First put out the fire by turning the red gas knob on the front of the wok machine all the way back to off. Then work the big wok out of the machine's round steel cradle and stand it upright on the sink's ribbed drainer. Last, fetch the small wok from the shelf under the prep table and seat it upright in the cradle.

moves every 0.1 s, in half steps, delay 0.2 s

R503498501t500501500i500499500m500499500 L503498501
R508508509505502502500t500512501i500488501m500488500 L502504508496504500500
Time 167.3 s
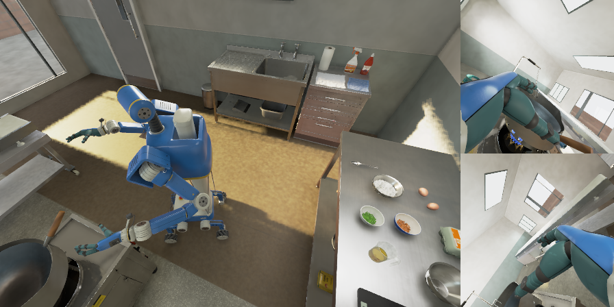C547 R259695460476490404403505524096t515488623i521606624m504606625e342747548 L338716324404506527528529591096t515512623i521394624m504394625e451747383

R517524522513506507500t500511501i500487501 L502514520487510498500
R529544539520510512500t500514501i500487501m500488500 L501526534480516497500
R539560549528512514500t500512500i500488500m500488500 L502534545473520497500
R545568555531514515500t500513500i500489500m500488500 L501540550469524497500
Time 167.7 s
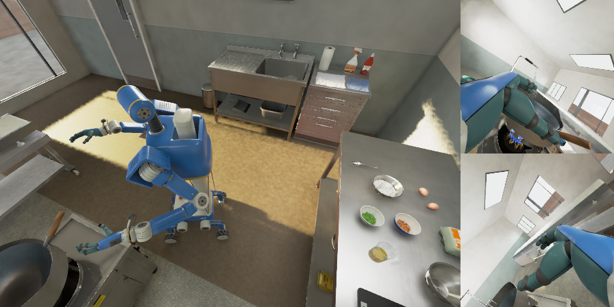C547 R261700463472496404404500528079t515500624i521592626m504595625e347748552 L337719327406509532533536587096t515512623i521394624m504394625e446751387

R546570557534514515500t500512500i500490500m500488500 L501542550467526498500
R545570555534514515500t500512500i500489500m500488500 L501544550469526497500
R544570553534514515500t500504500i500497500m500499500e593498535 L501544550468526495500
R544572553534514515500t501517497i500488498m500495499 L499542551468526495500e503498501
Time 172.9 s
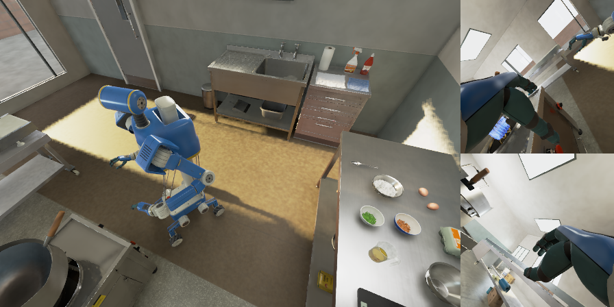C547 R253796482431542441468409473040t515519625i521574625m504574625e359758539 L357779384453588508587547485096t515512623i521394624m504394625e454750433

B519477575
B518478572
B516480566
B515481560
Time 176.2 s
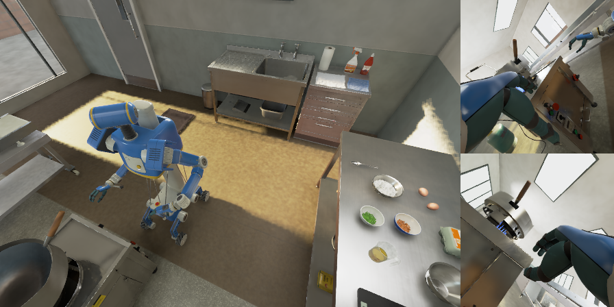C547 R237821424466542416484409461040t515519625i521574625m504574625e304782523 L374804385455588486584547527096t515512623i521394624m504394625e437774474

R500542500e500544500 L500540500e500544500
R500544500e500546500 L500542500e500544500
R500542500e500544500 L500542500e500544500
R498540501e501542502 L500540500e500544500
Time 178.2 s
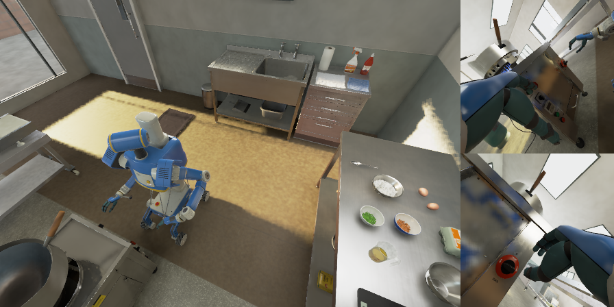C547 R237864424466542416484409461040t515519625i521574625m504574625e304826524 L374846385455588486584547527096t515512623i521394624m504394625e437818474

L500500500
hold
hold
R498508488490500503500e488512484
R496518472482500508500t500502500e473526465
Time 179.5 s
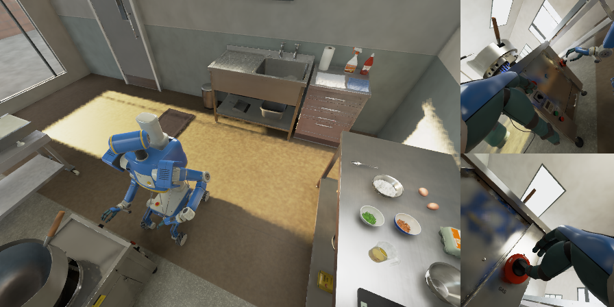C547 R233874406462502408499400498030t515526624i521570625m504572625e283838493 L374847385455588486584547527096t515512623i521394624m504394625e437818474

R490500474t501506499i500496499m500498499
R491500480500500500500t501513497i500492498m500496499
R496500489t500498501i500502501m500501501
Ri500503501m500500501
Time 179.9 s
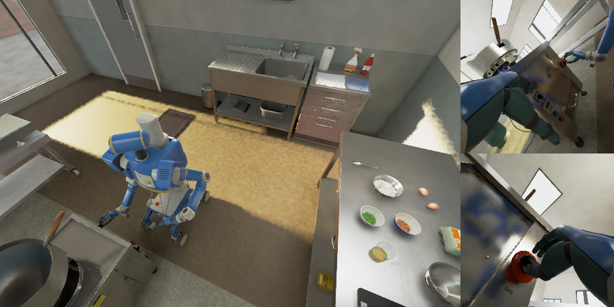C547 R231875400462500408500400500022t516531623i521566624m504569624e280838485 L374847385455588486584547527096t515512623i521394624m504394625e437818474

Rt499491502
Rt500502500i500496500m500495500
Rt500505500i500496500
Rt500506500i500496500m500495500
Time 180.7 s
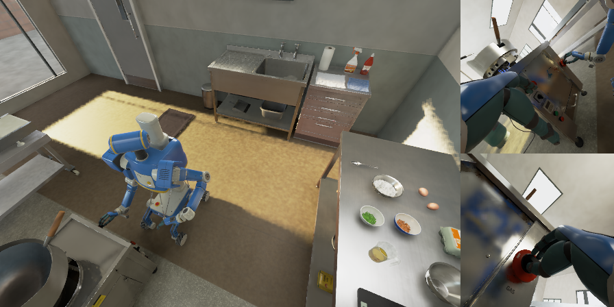C547 R231875400462500408500400500015t515532625i521562625m504562625e279838485 L374847385455588486584547527096t515512623i521394624m504394625e437818474

Ri500496500m500495500
Ri500495500m500500499
Ri500495500m500501499
Rt500502500i500498500m500499500
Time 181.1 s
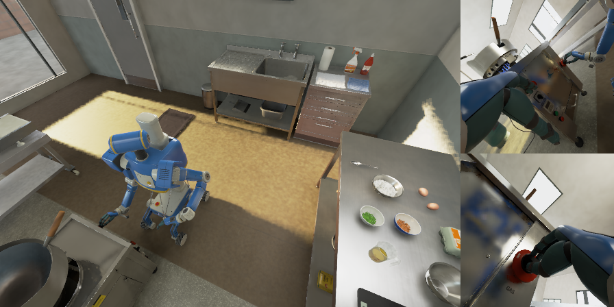C547 R231875400462500408500400500013t515530625i521558625m504558626e279838485 L374847385455588486584547527096t515512623i521394624m504394625e437818474

Rt501516495i499491496m500493498
Rt503531488i499482491m500488496
Rt505539479i498475486m501485492
Rt505538480m501486493
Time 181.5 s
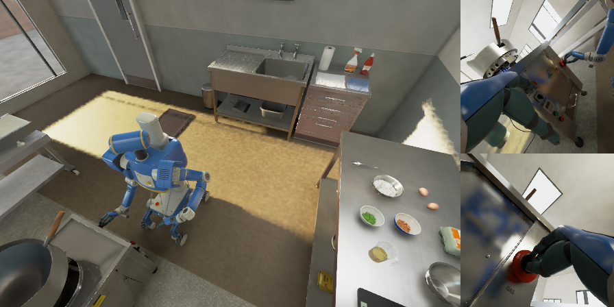C547 R231875400462500408500400500009t515533624i522556625m504558625e279838485 L374847385455588486584547527096t515512623i521394624m504394625e437818474

Rt505538480m501485492
Rm500485493
Ri497475487
hold
R498498501
R498498501499500494500
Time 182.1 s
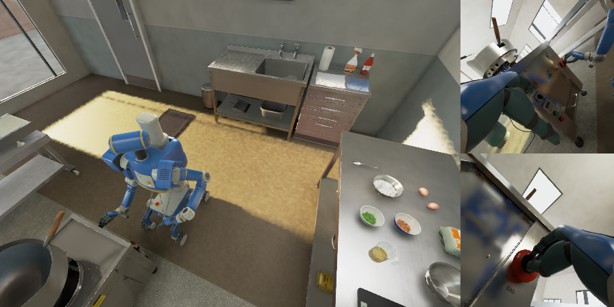C547 R231875400462500408500400500007t516534624i522556625m503557625e279838485 L374847385455588486584547527096t515512623i521394624m504394625e437818474

R498498501493500483500
R498498501486500467500
R498498501480500452500
R500500500475500443500
R500500500473500440500
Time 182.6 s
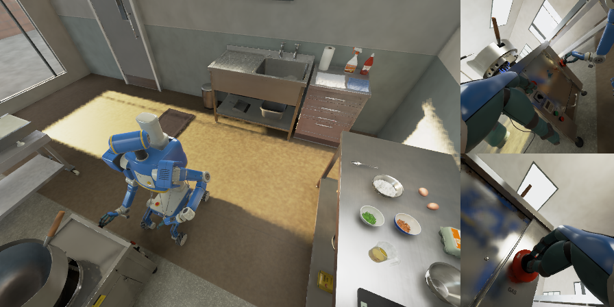C547 R231875400462500408485401506007t516534624i522556625m503557625e283839484 L374847385455588486584547527096t515512623i521394624m504394625e437818474

R500500500475500439500
R500500500476500440500t504537481m502484492
R500500500476500440500e541498520
R500500500475500439500e530496529
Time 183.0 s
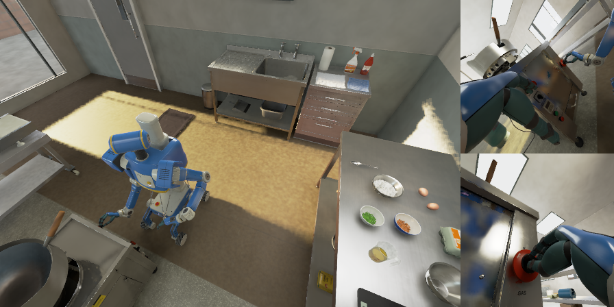C547 R231874400462500408447418522007t516534624i522556625m503557625e292839486 L374847385455588486584547527096t515512623i521394624m504394625e437818474

R502500499475500439500e518494536
R502500499473500440500e510494538
R502500499474500441500t506537481i497477488m497482491e502494540
R502500499476498440500e496494541
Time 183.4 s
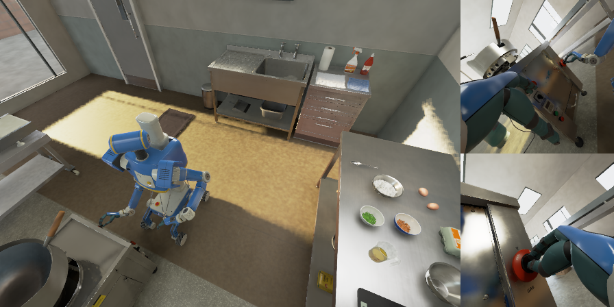C547 R231874400461500408419452534008t514534624i522555625m508559626e297838492 L374847385455588486584547527096t515512623i521394624m504394625e437818474

R502500499475498439500e491492542
R502500499475498439500e488492539
R503500498477498446500t508537481m495481490e485492534
R504500500483498457500e483494528
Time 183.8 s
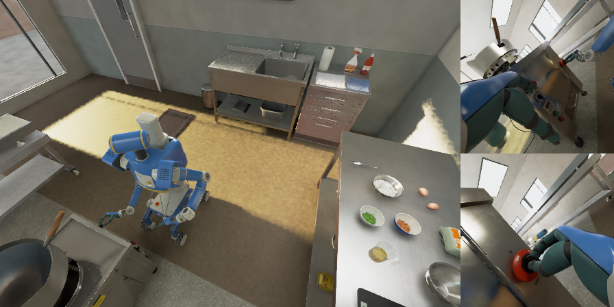C547 R230874400461499408408495539007t513534624i522555625m510559626e295837500 L374847385455588486584547527096t515512623i521394624m504394625e437818474

R505500497489498472500
Rt511537480m505481490e493498508
hold
hold
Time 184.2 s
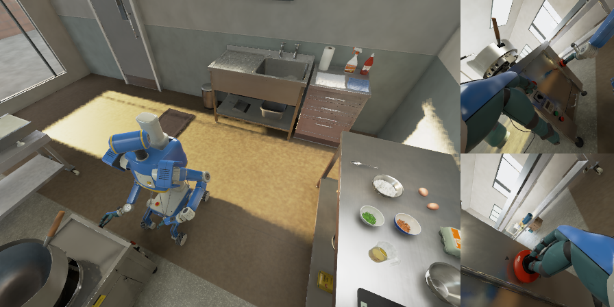C547 R230874400461499408410523538008t511534624i521554625m499560626e293836504 L374847385455588486584547527096t515512623i521394624m504394625e437818474

R508504498
Rt509529488i499483492m504484492
Rt503510497i500494498m502494498
Rt500499500i499501500m499501500
Rt499497500i497504500m499503500
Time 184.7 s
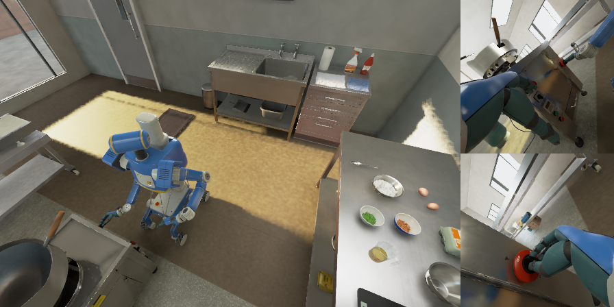C547 R230874400461499408410523538008t512534624i522554625m501560626e292836504 L374847385455588486584547527096t515512623i521394624m504394625e437818474

R505502497t499495500i499504500m498504500
Rt501493500i499508499m501505498
Rt502495501i499509500
Rt503498501i498508500m504501498
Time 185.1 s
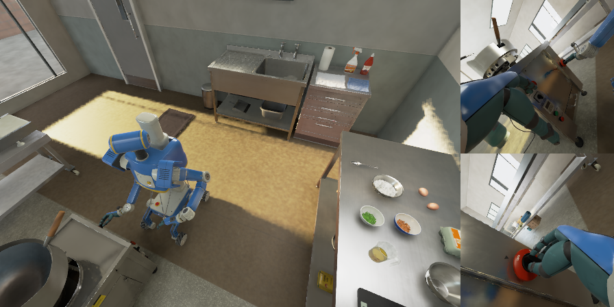C547 R231874400462499408410524537017t512531624i522560625m500566627e293836504 L374847385455588486584547527096t515512623i521394624m504394625e437818474

R499498503t502495500i499508500m504504499
R504498516m502504500e491494517
R513498532t501495500m501504501e482490533
R518498545t501492500i500506500m500507500e477484545
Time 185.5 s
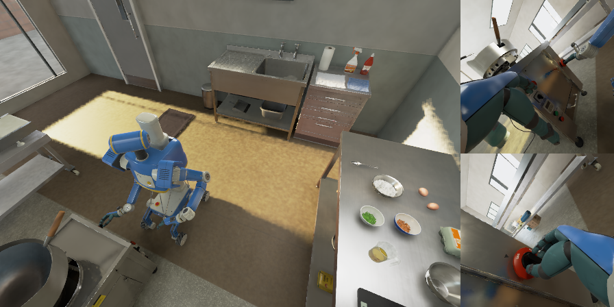C547 R231875400462500408410524537029t514525624i521570625m504569625e292836505 L374847385455588486584547527096t515512623i521394624m504394625e437818474

R519498547m500506500e481484543
R511498533t500495500e509490525
Re539498504
Re558502488
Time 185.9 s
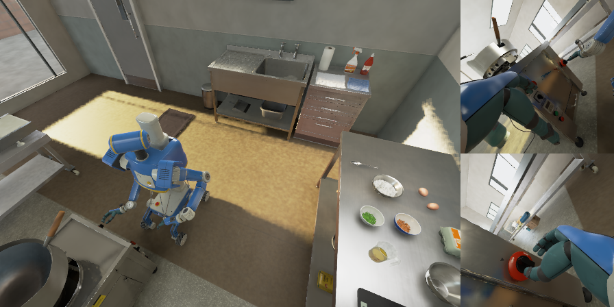C547 R234875407462500408410524537042t515519624i521575625m504576625e289833511 L374847385455588486584547527096t515512623i521394624m504394625e437818474

R501498502t500497500i500504500m500503500e557502487
R512500525t500492500i500508500m500507500e536492512
R523498554t500493500e517480543
R518496552498494501500
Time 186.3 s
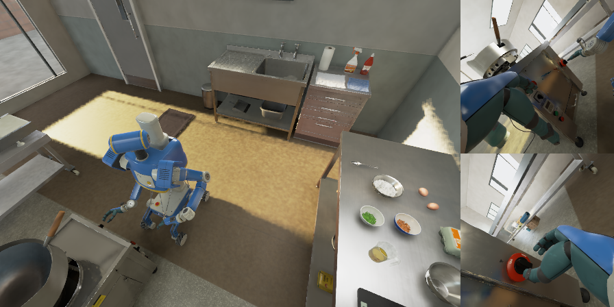C547 R235875409462500408410524537048t515516624i521578625m504579625e300833512 L374847385455588486584547527096t515512623i521394624m504394625e437818474

R502492529494486501500
R489490509492474502500
R485490506492466502500
R485490506493462504500
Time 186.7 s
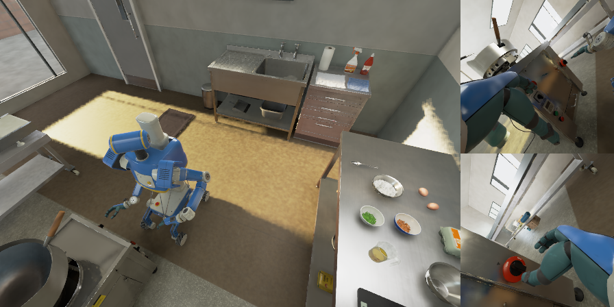C547 R238874417468497405408524531060t515510624i521584625m504584625e295829521 L374847385455588486584547527096t515512623i521394624m504394625e437818474

R484488504496462505500
R485488502497460504500
R485486502501460502500
R483486503506462503500
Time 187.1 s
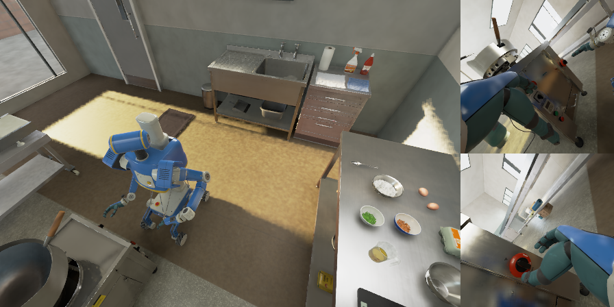C547 R236872418493493400403522505060t515510624i521584625m504584625e276823527 L374847385455588486584547527096t515512623i521394624m504394625e437818474

R485486502509462504500
R485484502514464504500
R488484502518466504500
R488482502521468504500
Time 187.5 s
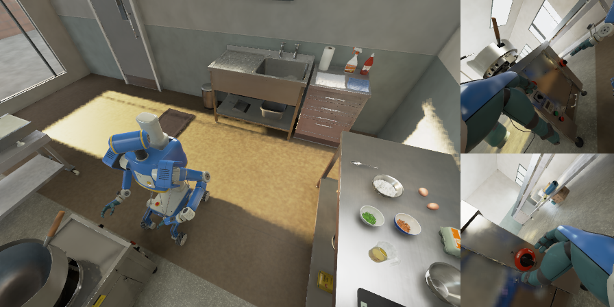C547 R234869418520497402404521480060t515510624i521584625m504584625e257813530 L374847385455588486584547527096t515512623i521394624m504394625e437818474

R487484501525470504500
R487482501529476507500
R488482500532480507500
R491482500534486508500
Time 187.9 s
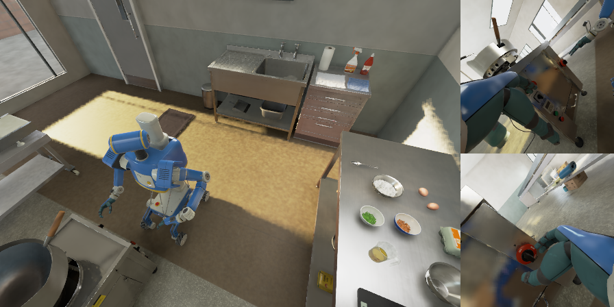C547 R232867419540513409410523463060t515510624i521584625m504584625e244801530 L374847385455588486584547527096t515512623i521394624m504394625e437818474

R494480497537490509500
R497478495535494510500
R497478499534500511500
R494484506533506514500
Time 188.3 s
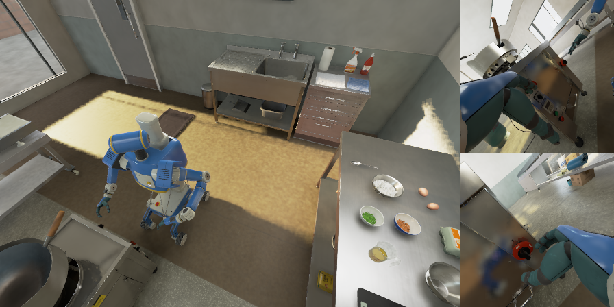C547 R230865418547537419412527461060t515510624i521584625m504584625e250801536 L374847385455588486584547527096t515512623i521394624m504394625e437818474

R492486507536512514500
R493486504534516515500
R494484501531520515500
R496484500528524517500
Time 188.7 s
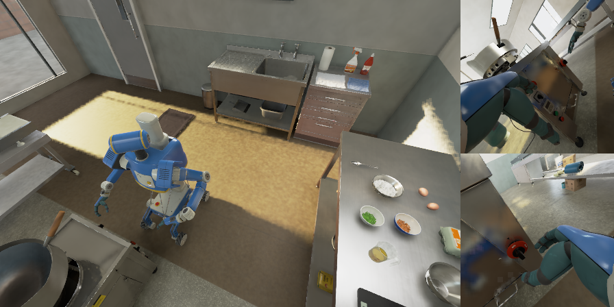C547 R229862419539558428408526471060t515510624i521584625m504584625e272817534 L374847385455588486584547527096t515512623i521394624m504394625e437818474

R496484500526526518500
R496486500521528518500
R498486501520530519500
R498486501517530518500e545530454
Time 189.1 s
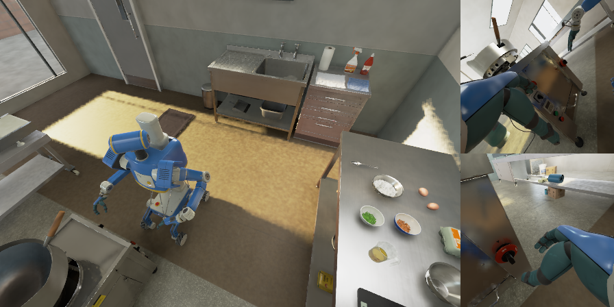C547 R227860420520574436402519492060t515510624i521584625m504584625e283826525 L374847385455588486584547527096t515512623i521394624m504394625e437818474

R497486499515532519500e528522464
R496486500510530517500e509514475
R496486500506524515500e496508484
R497488502504516511500e489504492
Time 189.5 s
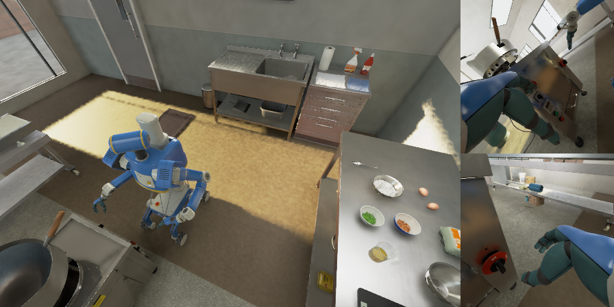C547 R226858420497582443401506515060t515510624i521584625m504584625e290830518 L374847385455588486584547527096t515512623i521394624m504394625e437818474

R498494501503508505500e491500496
R498498501
hold
hold
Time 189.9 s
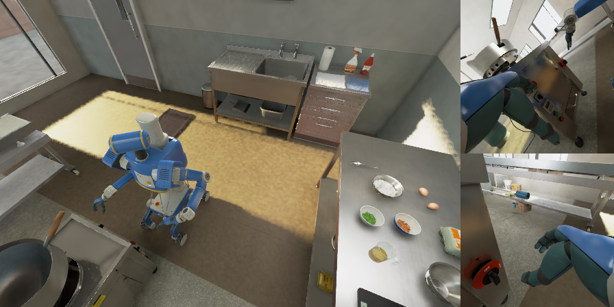C547 R225856421486583446403500525060t515510624i521584625m504584625e289831517 L374847385455588486584547527096t515512623i521394624m504394625e437818474

hold
R500492500 L500492500
R500484500e502486499 L500484500e500486500
R500474500e502474499 L500474500e500474500
R500466500e503464501 L500466500e498464501
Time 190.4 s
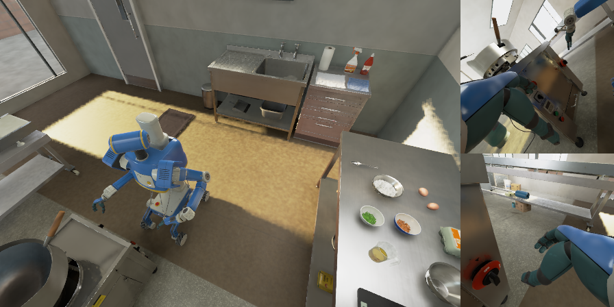C547 R224855421486583446403500525060t515510624i521584625m504584625e289830517 L374846385455588486584547527096t515512623i521394624m504394625e437817474

R501460502e500460500 L500458500e500460500
R500450500e500456500 L500450500e502456499
R500442500e497454499 L501442502e504452500
R500442500e497454499 L501444502e503452501
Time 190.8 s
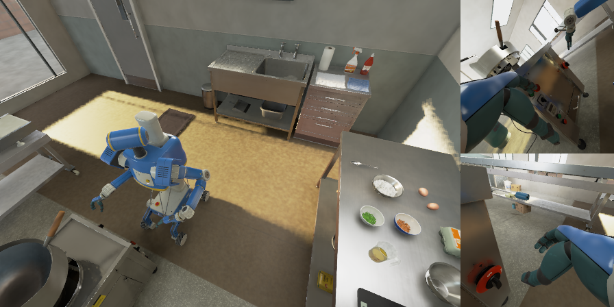C547 R225847421486583446403500524060t515510624i521584625m504584625e289822517 L374838385455588486584547527096t515512623i521394624m504394625e437809474

R500450500e500456500 L500450500e500454500
R500454500e500454500 L500454500e500456500
R500454500e500456500 L500454500e500456500
R500456500e500456500 L500456500e500456500
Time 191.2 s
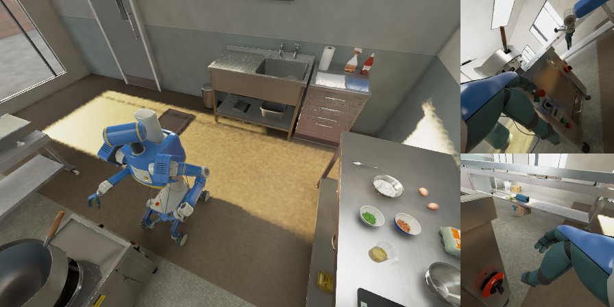C547 R225837421486583446403500524060t515510624i521584625m504584625e288813516 L374828385455588486584547527096t515512623i521394624m504394625e438800474

R500454500e500456500 L500454500e500456500
R500456500e500456500 L500456500e498456501
R500452500e500456500 L498452501e500456500
R500454500e500456500 L498454501e500456500
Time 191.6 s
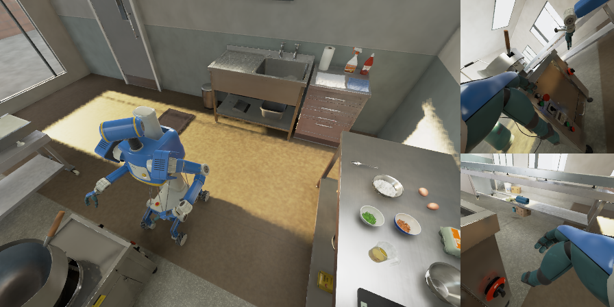C547 R225828421486583446403500524060t515510624i521584625m504584625e288804516 L374819385455588486584547527096t515512623i521394624m504394625e438791474

R500456500e501456502 L500456500e500456500
R500454500e500454500 L500454500e500454500
R501452502e500454500 L500450500e500454500
R501454502e500454500 L500452500e500454500
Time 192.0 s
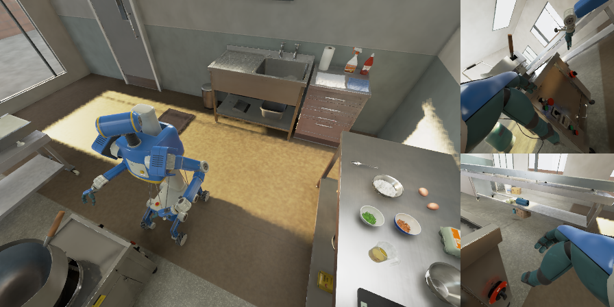C547 R225819421486583446403500524060t515510624i521584625m504584625e288795516 L374810385455588486584547527096t515512623i521394624m504394625e438782474

R498454501e500454500 L501454502e500454500
R498452501e500456500 L501454502e500454500
R500454500e502456499 L500456500e498456501
R500454500e502454499 L500452500e500456500
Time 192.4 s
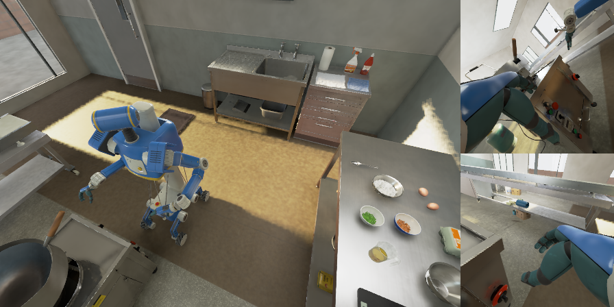C547 R224810421486583446403500524060t515510624i521584625m504584625e288786516 L374801385455588486584547527096t515512623i521394624m504394625e438773474

R500456500e500454500 L500454500e500456500
R500454500e500456500 L500454500e500456500
R500454500e500456500 L500456500e500456500
R500454500e500456500 L498454501e500456500
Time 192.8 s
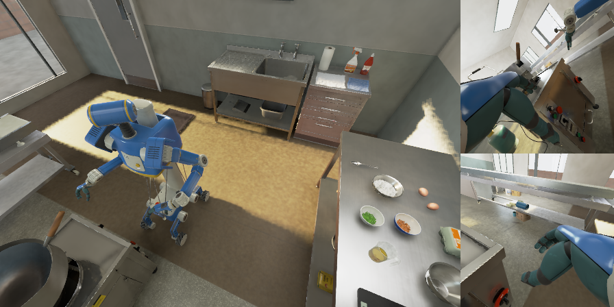C547 R225801421486583446403500524060t515510624i521584625m504584625e288777516 L374792385455588486584547527096t515512623i521394624m504394625e438764474

R500454500e500456500 L498454501e500456500
R500456500e501456502 L500456500e498456501
R500462500e501454502 L501462502e497456502
R501470502e504458503 L500468500e497460502
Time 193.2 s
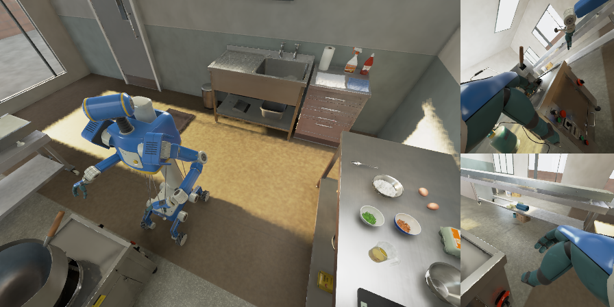C547 R225792421486583446403500524060t515510624i521584625m504584625e288768516 L374783385455588486584547527096t515512623i521394624m504394625e438755474

R501480502e501472502 L500478500e498474501
Re500488500 L500488500
R498494501
hold
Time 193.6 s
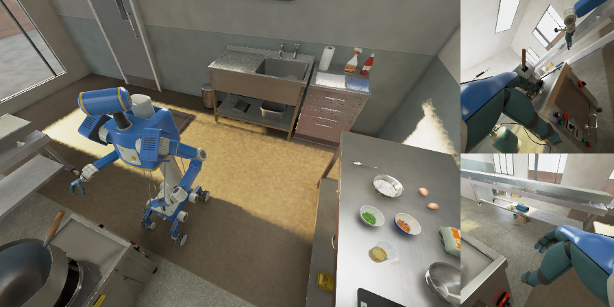C547 R225788421486583446403500524060t515510624i521584625m504584625e289762517 L374779385455588486584547527096t515512623i521394624m504394625e437750474

hold
hold
R500496500 L500496500
R500492500e502494499 L500490500e500492500
R500482500e502484499 L500482500e500484500
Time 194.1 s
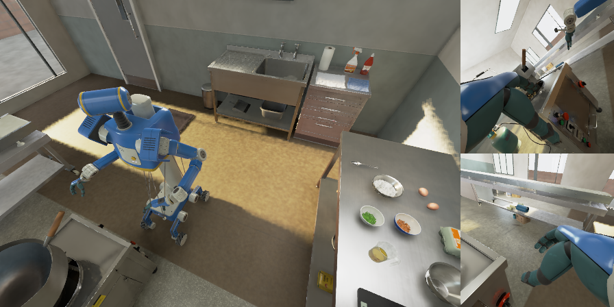C547 R224788421486583446403500524060t515510624i521584625m504584625e289762517 L374779385455588486584547527096t515512623i521394624m504394625e437750474

R500472500e500474500 L498472501e500474500
R500464500e500464500 L499464503e500464500
R500456500e500456500 L501454502e500456500
R501448502e500452500 L500446500e500452500
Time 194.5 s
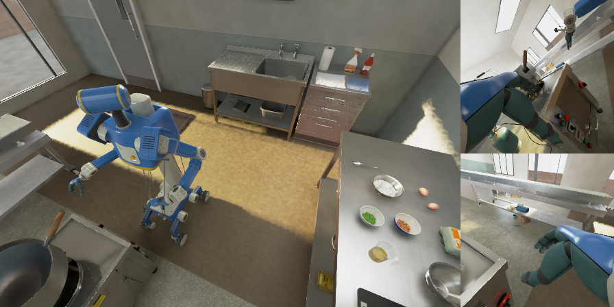C547 R224783421486583446403500524060t515510624i521584625m504584625e289758517 L374774385455588486584547527096t515512623i521394624m504394625e437745474

R501440502e499454498 L500440500e503452498
R500442500e499456498 L500442500e503454498
R500448500e499456498 L500450500e502454499
R500452500e500454500 L500454500e500454500
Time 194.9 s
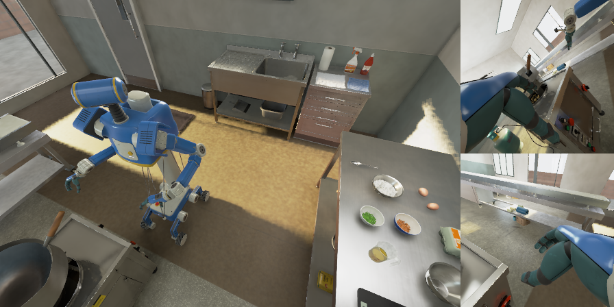C547 R225772421486583446403500524060t515510624i521584625m504584625e289749516 L374763385455588486584547527096t515512623i521394624m504394625e438735474

R500454500e500454500 L500454500e500454500
R500452500e500454500 L501452502e500454500
R500454500e500454500 L501454502e498454501
R498452501e500454500 L498452501e498454501
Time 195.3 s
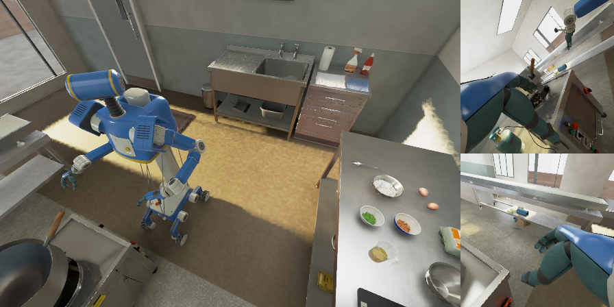C547 R225763421486583446403500524060t515510624i521584625m504584625e289739516 L374754385455588486584547527096t515512623i521394624m504394625e438726474

R498452501e500454500 L498450501e500454500
R500452500e500454500 L500452500e500454500
R500452500e500454500 L500452500e500454500
R501454502e501454502 L500454500e500454500
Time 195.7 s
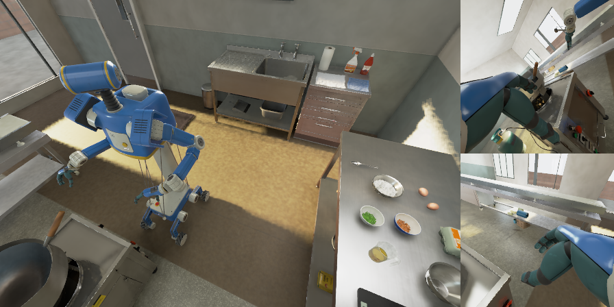C547 R224754421486583446403500524060t515510624i521584625m504584625e288730516 L374744385455588486584547527096t515512623i521394624m504394625e438717474

R501452502e500454500 L500452500e500456500
R500454500e500454500 L501454502e500456500
R500454500e500454500 L500452500e500454500
R500454500e500454500 L500454500e500454500
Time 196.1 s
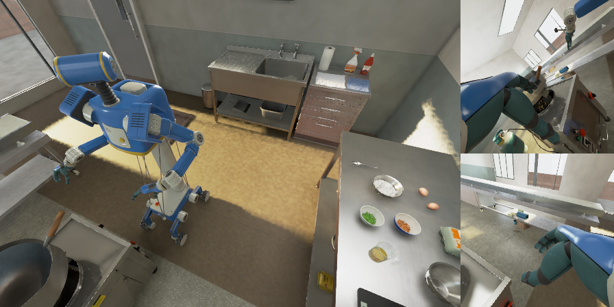C547 R225745421486583446403500524060t515510624i521584625m504584625e288721516 L374735385455588486584547527096t515512623i521394624m504394625e438708474

R500454500e500454500 L500454500e500454500
R500452500e500454500 L498452501e500454500
R498450501e500454500 L498450501e500454500
R499452503e500454500 L501452502e500454500
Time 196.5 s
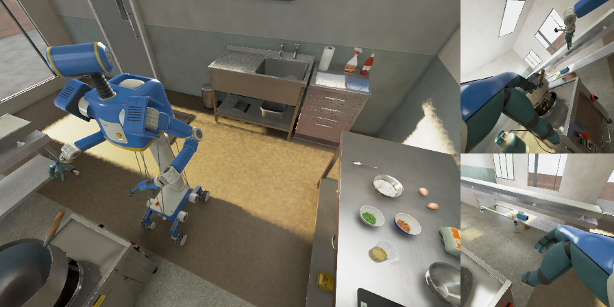C547 R225736421486583446403500524060t515510624i521584625m504584625e288712516 L374726385455588486584547527096t515512623i521394624m504394625e438699474

R501456502e500456500 L501456502e500456500
R500454500e500456500 L500454500e500456500
R500454500e500454500 L500454500e500456500
R500458500e501454502 L500458500e498456501
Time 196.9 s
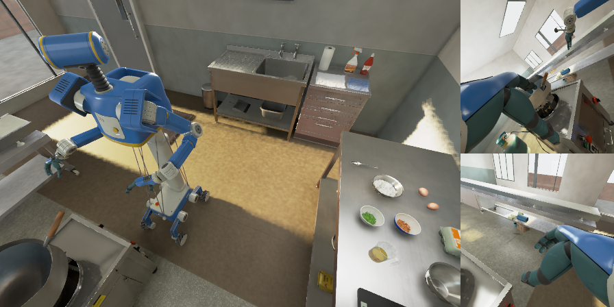C547 R225727421486583446403500524060t515510624i521584625m504584625e288703516 L374717385455588486584547527096t515512623i521394624m504394625e438690474

R500468500e504454503 L498466501e497458502
R498476501e503466501 L498474501e497468502
R499486503e501482502
L501494502
